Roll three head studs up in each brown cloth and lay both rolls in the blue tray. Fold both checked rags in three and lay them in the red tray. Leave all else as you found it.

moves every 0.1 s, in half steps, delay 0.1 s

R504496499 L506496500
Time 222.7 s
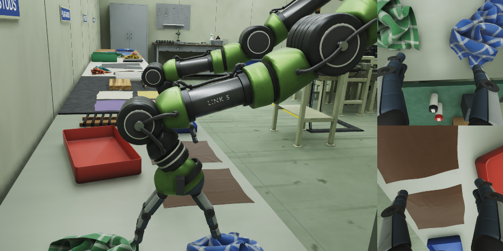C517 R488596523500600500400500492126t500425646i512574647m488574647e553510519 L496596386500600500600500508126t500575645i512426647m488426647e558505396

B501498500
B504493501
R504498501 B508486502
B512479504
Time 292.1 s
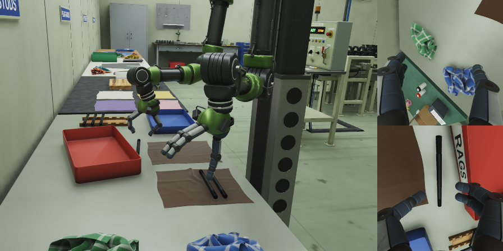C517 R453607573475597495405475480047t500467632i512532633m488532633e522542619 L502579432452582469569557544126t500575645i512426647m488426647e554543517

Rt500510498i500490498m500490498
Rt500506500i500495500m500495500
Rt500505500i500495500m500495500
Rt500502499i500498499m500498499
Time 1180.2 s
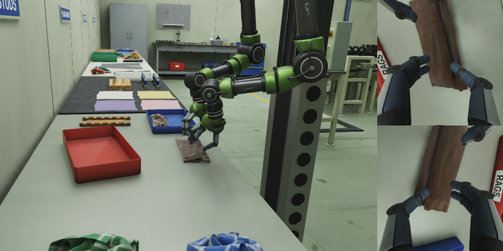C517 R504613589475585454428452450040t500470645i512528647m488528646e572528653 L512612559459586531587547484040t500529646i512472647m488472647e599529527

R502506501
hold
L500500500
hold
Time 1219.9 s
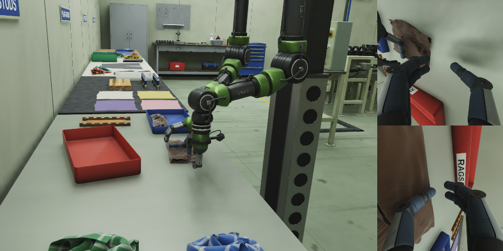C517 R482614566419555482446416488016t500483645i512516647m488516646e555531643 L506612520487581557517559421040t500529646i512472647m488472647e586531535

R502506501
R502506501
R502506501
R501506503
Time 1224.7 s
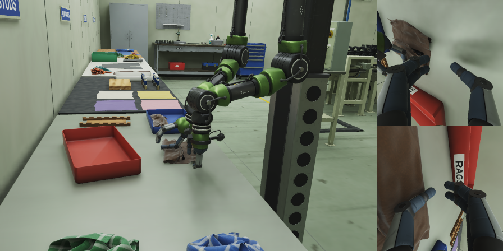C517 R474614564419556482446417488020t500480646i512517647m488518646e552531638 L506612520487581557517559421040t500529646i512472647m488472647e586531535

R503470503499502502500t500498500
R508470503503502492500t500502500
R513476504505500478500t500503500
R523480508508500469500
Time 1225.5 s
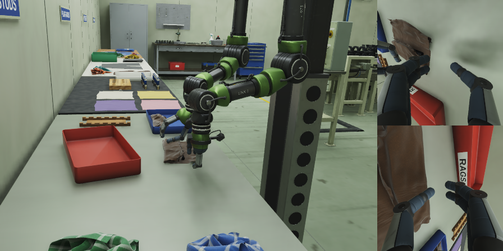C517 R481608566434574486428432484020t500481646i512518647m488518646e553531639 L506612520487581557517559421040t500529646i512472647m488472647e586531535

R554492514509500459500
R551494513507500458500
R547498511507500460500
R543502510509500461500
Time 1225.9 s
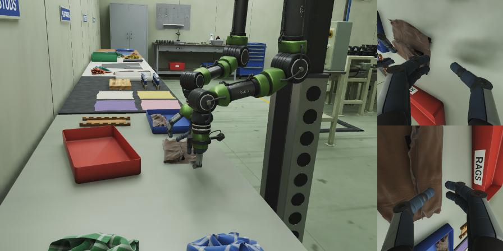C517 R488608568449586489416448482020t500481646i512518647m488518646e553531638 L506612520487581557517559421040t500529646i512472647m488472647e586531535

R543504510509500461500
R543508510509500459500
R542512512509500459500
R541516511509500461500
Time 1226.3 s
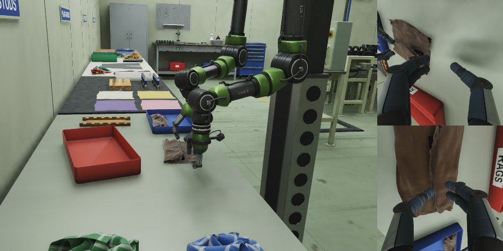C517 R495609570469595493407468480020t500481646i512518647m488518646e550531636 L506612520487581557517559421040t500529646i512472647m488472647e586531535

R539520511509500461500
R535518509507500466500
R527514507505500472500
R519510506504500482500
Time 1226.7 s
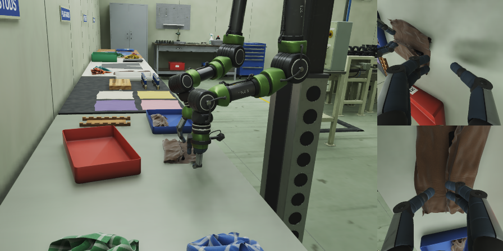C517 R502612571490599498403490479020t500481646i512518647m488518646e546530631 L506612520487581557517559421040t500529646i512472647m488472647e586531535

hold
R506502502
hold
hold
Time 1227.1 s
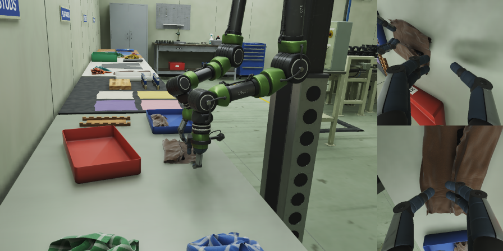C517 R503613572494600499403494479020t500481646i512518647m488518646e545530630 L506612520487581557517559421040t500529646i512472647m488472647e586531535

R497500489 L498500499
R492500474 L497500497
R485500455 L491498495
R481498443 L488498492
R478498438 L486498491
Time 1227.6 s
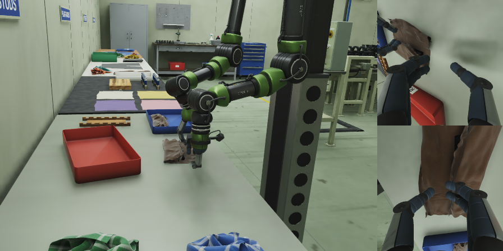C517 R502613569494600499402494479020t500481646i512518647m488518646e542530627 L506612520487581557517559421040t500529646i512472647m488472647e585531535

R480498439 L487498489
R484498446 L485498489
R487498456 L485498489
R490498467499500497500 L484498491
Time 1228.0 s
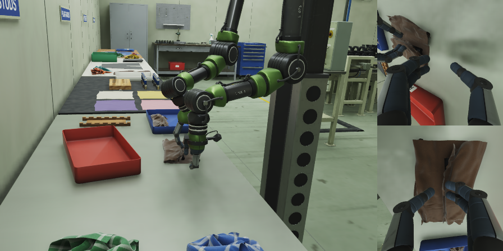C517 R499613559494600499403494479020t500481646i512518647m488518646e536527619 L503612518487581557517559421040t500529646i512472647m488472647e583531534

R492500479 L486498491
R496508488 L484498491
R498516493 L484498491
R501522498 L484498491
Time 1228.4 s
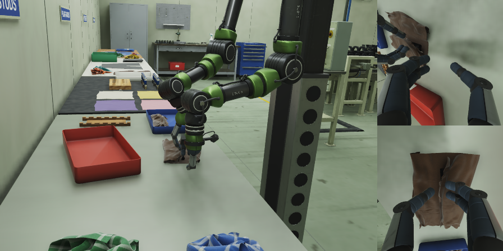C517 R497614554495600499402495479020t500481646i512518647m488518646e533525614 L500612516487581557517559421040t500529646i512472647m488472647e579531533

R503524499 L486498491
R504518499 L487498489
R508510503 L485498489
R513504504 L485498489
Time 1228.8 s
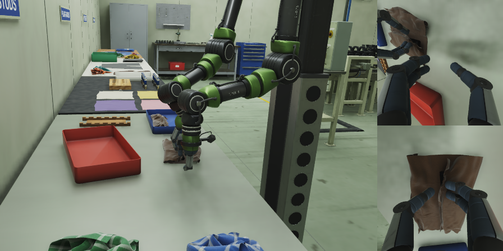C517 R497617554495600499402495479020t500481646i512518647m488518646e532525612 L498611514487581557517559421040t500529646i512472647m488472647e577531532

R517502506 L484496491
R517500506 L484496491
R517500506 L484496491
R517500506 L486498491
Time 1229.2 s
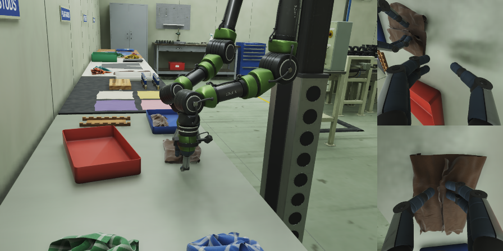C517 R499617554495600499402495479020t500481646i512518647m488518646e533525613 L495611513487581557517559421040t500529646i512472647m488472647e574531530

R517502506 L486498491
R518502504 L484498491
R516502503 L484498491
R513500504 L488498492
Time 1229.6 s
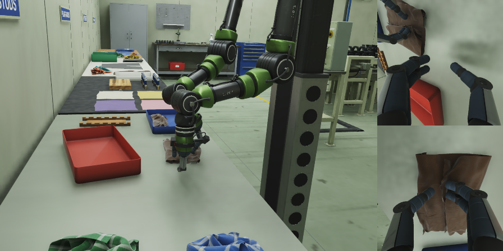C517 R502618555495600499402495479020t500481646i512518647m488518646e535526615 L493611511487581557517559421040t500529646i512472647m488472647e572531529

R511500504 L491498495
L495498496
hold
hold
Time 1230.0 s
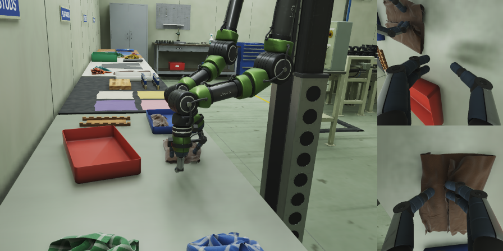C517 R503618555495600499402495479020t500481646i512518647m488518646e536526616 L491611509487581557517559421040t500529646i512472647m488472647e569531528

hold
hold
hold
L501498503
R501498504 L501498504
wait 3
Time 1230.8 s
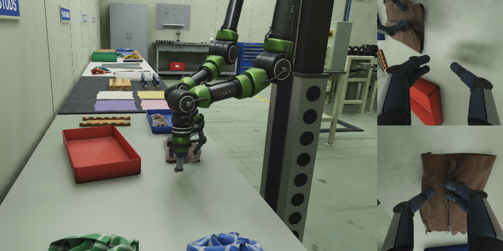C517 R503618555495600499402495479020t500481646i512518647m488518646e536526616 L491611509487581557517559421040t500529646i512472647m488472647e569531528

hold
R502494501
R503488503
R505482504499500502500
R504478508
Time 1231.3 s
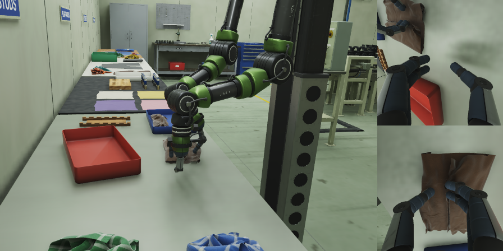C517 R504617555495600499402495479020t500481646i512518647m488518646e537527617 L491611510487581557517559421040t500529646i512472647m488472647e569531528

R501482515
R500488525
R499494542
R496496556
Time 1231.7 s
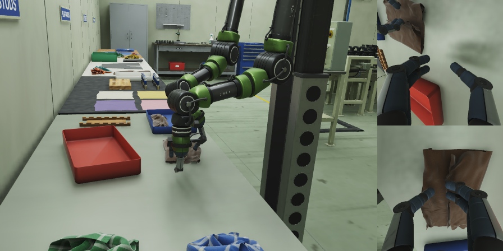C517 R504615558494600499402494479020t500481646i512518647m488518646e538528619 L491611510487581557517559421040t500529646i512472647m488472647e569531528

R494498563
R495498566
R496500556
R497500541
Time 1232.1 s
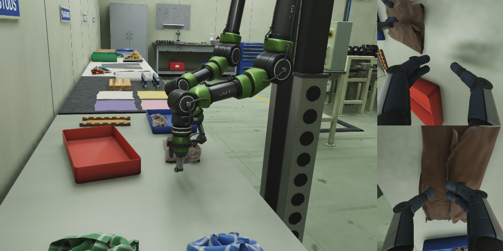C517 R503614567495600498402494479020t500481646i512518647m488518646e541529625 L491611510487581557517559421040t500529646i512472647m488472647e569531528

R498502525
R500506513 L502498501
R500510506
R501516504
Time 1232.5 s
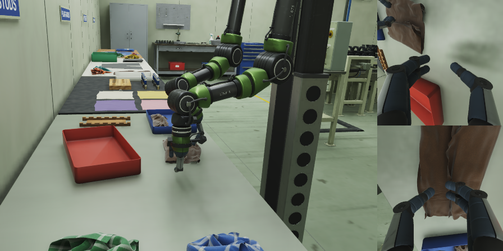C517 R502615571495600499402494479020t500481646i512518647m488518646e543530628 L491611510487581557517559421040t500529646i512472647m488472647e569531528

R501520503
R503522503
R501522503
R503518503
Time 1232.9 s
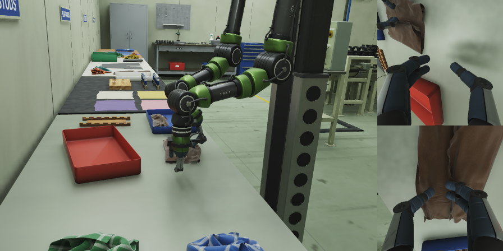C517 R502619571495600499402495479020t500481646i512518647m488518646e542530627 L491611510487581557517559421040t500529646i512472647m488472647e570531528

R502512501
hold
hold
hold
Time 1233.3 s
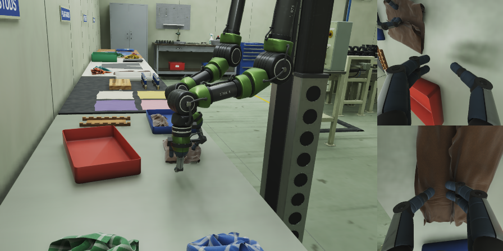C517 R502620571495600499402494479020t500481646i512518647m488518646e542530627 L491611510487581557517559421040t500529646i512472647m488472647e570531528

hold
R501500503
R501504503
R501506503
R500506500
R502506501
hold
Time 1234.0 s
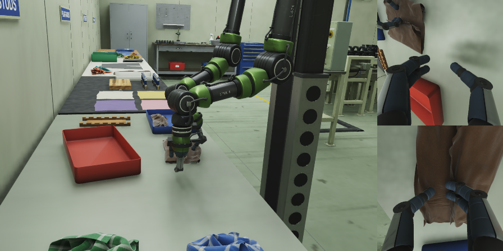C517 R502621571495600499402494479020t500481645i512518647m488518646e541529626 L491611510487581557517559421040t500529646i512472647m488472647e570531528

R501506503
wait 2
Rt500494501i500505500m500505500
R499504502t500483501i500513500m500513500
R497504501t500481500
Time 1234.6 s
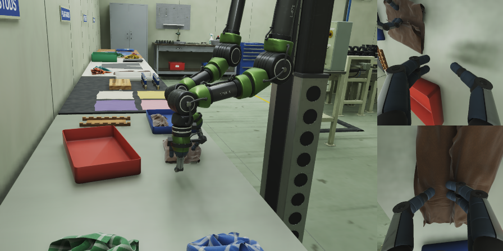C517 R502621571495600499402495479023t500480645i512521647m488521646e541529626 L491611510487581557517559421040t500529646i512472647m488472647e569531528

R496504501t500481500
R495504503t500486500
R495504503i500503500m500503500
R495504503t500494501i500500501m500501500
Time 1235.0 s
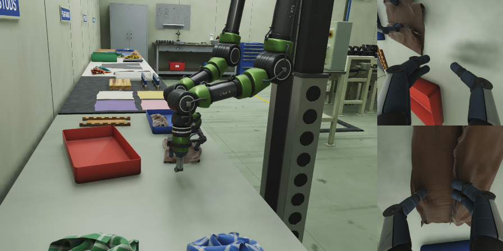C517 R501621571495600498402495479048t500465644i512530646m488530646e541529626 L491611510487581557517559421040t500529646i512472647m488472647e569531528

R496504501t500505501i500496500m500496500
R496504501t500513499i500491499m500491499
R494506500t500519496i500487496m500487497
R494504500t500514497i500490497m500490498
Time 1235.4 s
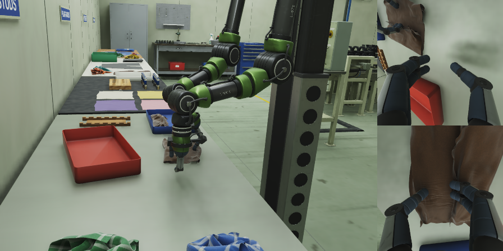C517 R500621570495600499402495479036t500471644i512524646m488525646e540529625 L491611510487581557517559421040t500529646i512472647m488472647e570531528

R496502501t500506499i500495499
Rt500500502i500499501m500498501
R501500503t500497503i500501502m500500502
hold
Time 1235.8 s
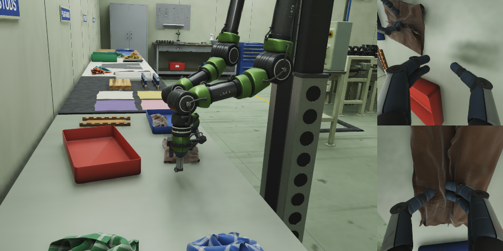C517 R499621570495600499402494479020t500481643i512518645m488518645e539529624 L491611510487581557517559421040t500529646i512472647m488472647e570531528

Ri500500501
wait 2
R502498501
Rt500497501
R501496503502500501500
R501494503t500497501
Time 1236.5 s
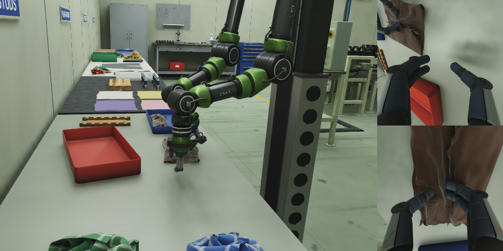C517 R499621570495600499402495479021t500480644i512518646m488518646e539529624 L491611510487581557517559421040t500529646i512472647m488472647e569531528

Ri500500501
R500496500
R498498499m500501500
R496498499
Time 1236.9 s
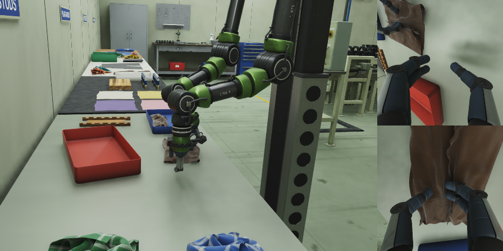C517 R499620570494600499402495479024t500477645i512518647m488518646e539529624 L491611510487581557517559421040t500529646i512472647m488472647e570531528

R492498499
R492498499
R492498499
R492498499
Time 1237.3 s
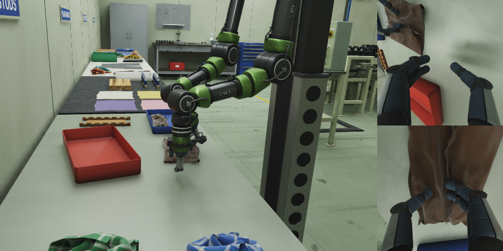C517 R498620570495600500402495479024t500477645i512518647m488519646e538529624 L491611510487581557517559421040t500529646i512472647m488472647e570531528

hold
Ri500501500
hold
hold
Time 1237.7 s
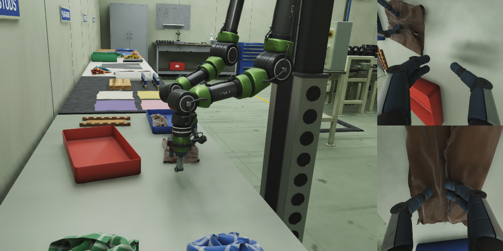C517 R497620570495600499402495479024t500477645i512517646m488518646e538528623 L491611510487581557517559421040t500529646i512472647m488472647e570531528

hold
hold
hold
R500500500
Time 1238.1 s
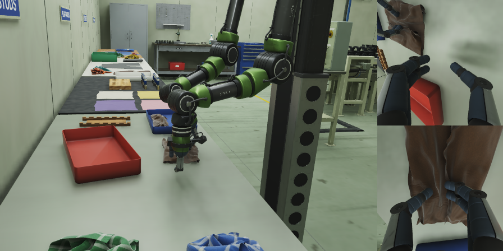C517 R497620570494600499402494479023t500477645i512517646m488518646e537528623 L491611510487581557517559421040t500529646i512472647m488472647e570531528

R498500499
R496500499
R494500498
R492500497
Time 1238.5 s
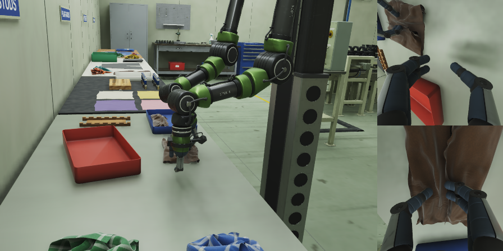C517 R496620570494600499402494479023t500477645i512517646m488518646e537528623 L491611510487581557517559421040t500529646i512472647m488472647e570531528

R492500497
R492500497
R492500499498500499500m500501501
R491500497
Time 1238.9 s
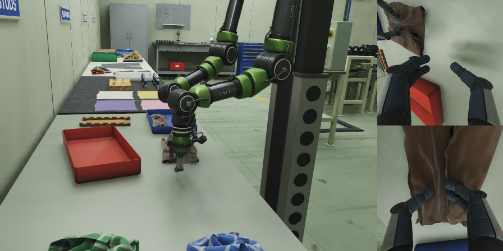C517 R495620569494600499402494479023t500477645i512517646m488518646e536528622 L491611510487581557517559421040t500529646i512472647m488472647e570531528

R491500497
R492502497
R494502498
hold
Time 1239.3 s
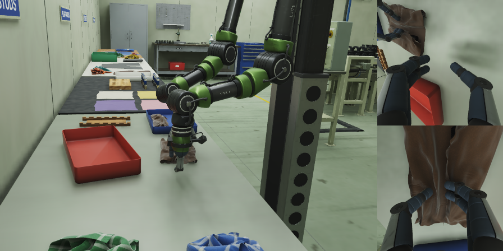C517 R493620568495600499402495479022t500477645i512517646m488517646e535527621 L491611510487581557517559421040t500529646i512472647m488472647e569531528

hold
hold
hold
R501500503 L505496504499494497500t500497499i500502499m500502499
R503498503i500504501m500504501 L509494505497486497500t500490497i500507498m500508498
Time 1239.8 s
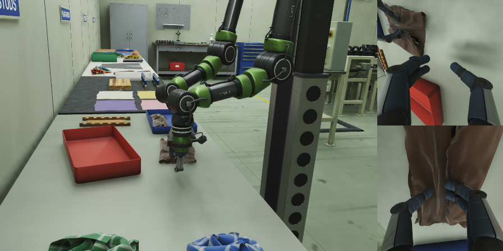C517 R493620568495600499402494479022t500477645i512517646m488517646e535527621 L491611510487581557518559421040t500529646i512472647m488472647e570531528

R506496502t500498501i500507501m500507501 L514490509494474494500t500497500i500502500m500502500
R508494503 L517488512492466493500t500491498i500507499m500507499
R509490503i500507500m500507500 L518486514490460492500t500502501i500500501m500499501
R509490503t500499500i500506500m500506500 L520486517490456492500
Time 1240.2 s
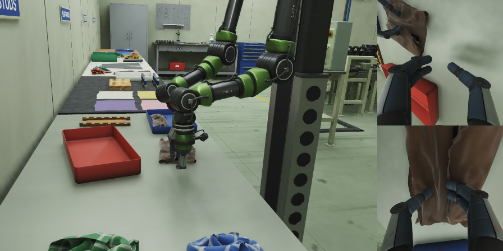C517 R493620568495600499402495479028t500476646i512520647m488520646e535528621 L492610510483583554527556422029t500523644i512477646m488477646e572531529

R509488503500502500500 L519486519490454492500m500498501
R509486505i500501500m500501500 L520488521490454491500
R511484512500506500500i500499500m500499500 L518490521490454491500
R510482520498508499500 L518492523490456491500
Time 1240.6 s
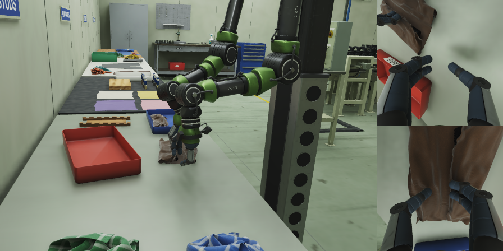C517 R495618569495600499402495479034t500475646i512526647m488526646e537528622 L495608513475586544548550428031t500525645i512477646m488476647e578531532

R511480531497512501500 L517494525490456491500
R509478537497512501500i500499500m500499500 L518496527491456489500
R510480541497512501500 L518496529494456487500
R510482541499512502500 L517498531494456485500
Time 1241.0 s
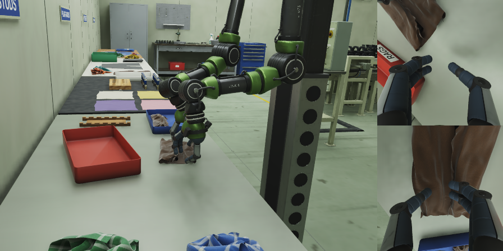C517 R496615573494600498401494485032t500475646i512524647m488524646e542530629 L497607516470590531569543441031t500525645i512477646m488476647e583531533

R509488537500510500500 L516500535495456484500
R510492533500508500500 L515500537495456484500
R510496528498508499500 L515502539497456484500
R508498526 L514502540496454486500
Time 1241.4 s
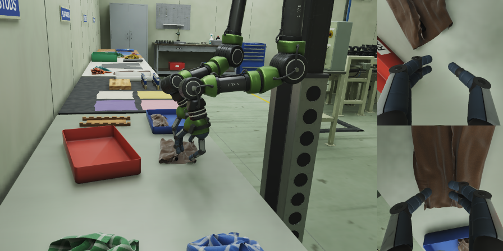C517 R497613579494600498401494490032t500475646i512524647m488524646e546531633 L500607522472593522584535459031t500525645i512477646m488476647e584531533

R509500524498506499500 L513502542496454486500
R509500524500506500500 L513500542496456486500
R509500524500506500500 L513500542497456484500
R510500522501506498500 L513502542497456484500
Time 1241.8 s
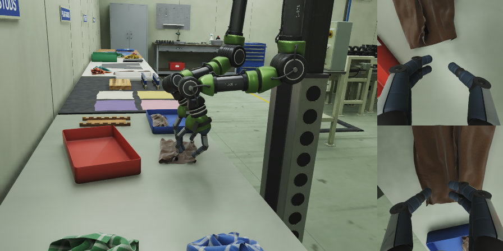C517 R498613582494600497400494493032t500475646i512524647m488524646e548531635 L501608527474596514593529477031t500525645i512477646m488476647e583531532

R510500522 L512502542497456484500
R508500521501504498500 L510504539496458486500
R508500520498504499500 L508504539498464487500
R508500520498506499500 L509504537500468487500
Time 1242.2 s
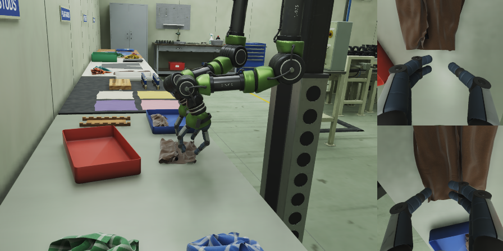C517 R500613585495600498400495496032t500475646i512524647m488524646e550531637 L503608533480598506598520499031t500525645i512477646m488476647e581531532

R509500518 L509506537501470490500
R509500518500506500500 L509508537501472490500
R508502515501506498500 L509510537503472491500
R508502515 L509510537503472491500
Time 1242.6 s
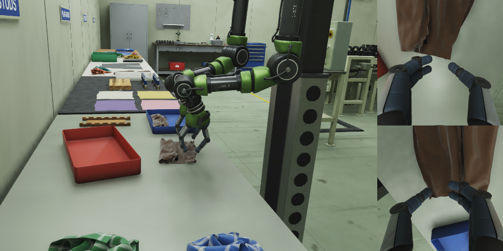C517 R501613588495600497400495499032t500475646i512524647m488524646e552531639 L504609539485599503598514516031t500525645i512477646m488476647e579531532

R508502513499504497500 L507512536503472491500
R508502513498504499500 L507512536501472490500
R509502511498506499500 L507514536501472490500
R508504509500506500500 L506514534501472490500
